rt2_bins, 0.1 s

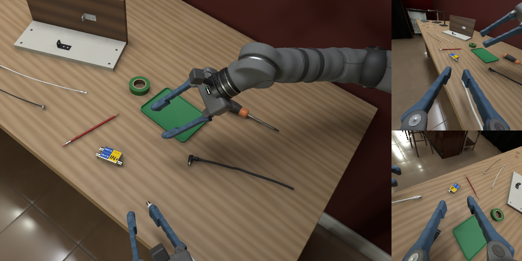R 648 75 142, 49 55 -68, 87 -39 31, 56. L 528 264 98, 84 -42 -33, -46 -89 -5, 30. Camera 334 443 796, 30 -50 -81, -76 -64 11

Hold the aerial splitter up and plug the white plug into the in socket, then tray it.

0 132 134 124 134 130 116 140 130 123 126 128 134 134 193
